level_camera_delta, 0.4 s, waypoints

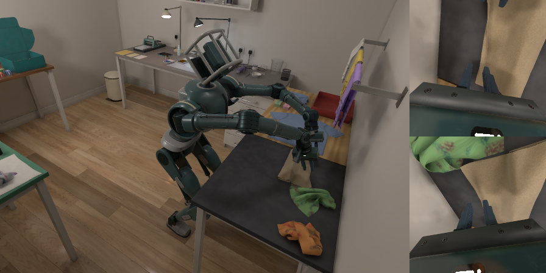R 563 760 882, 43 90 -1, -79 38 47, 24. L 629 761 998, 21 91 -37, -79 37 48, 24. Base. Camera 1592, 4 57 82, 100 -6 0

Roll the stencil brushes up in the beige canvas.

R482490505507501513538 L481492502505500508541 B500500500
